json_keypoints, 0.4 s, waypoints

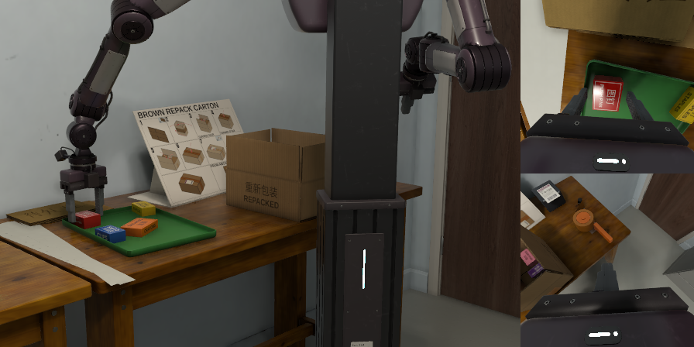R 397 -233 284, 62 -1 -79, 6 -100 6, 0. L 286 627 34, 0 0 -100, 69 -73 0, 72. Base. Camera -1512 312 520, 97 -7 -21, -8 -100 0
{"right": {"points": [322.6, -231.5, 377.9, 396.3, -222.7, 283.1, 397.4, -242.7, 284.3]}, "left": {"points": [285.6, 626.8, 153.9, 317.4, 593.0, 34.0, 254.1, 660.1, 33.8]}, "base": [0.0, 0.0, 0.000]}

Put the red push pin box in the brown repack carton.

{"right": {"points": [322.4, -231.4, 377.8, 396.1, -222.7, 283.0, 397.3, -242.7, 284.2]}, "left": {"points": [285.5, 627.3, 152.5, 303.7, 608.4, 32.5, 267.9, 646.4, 32.4]}, "base": [0.0, -0.1, 0.000]}
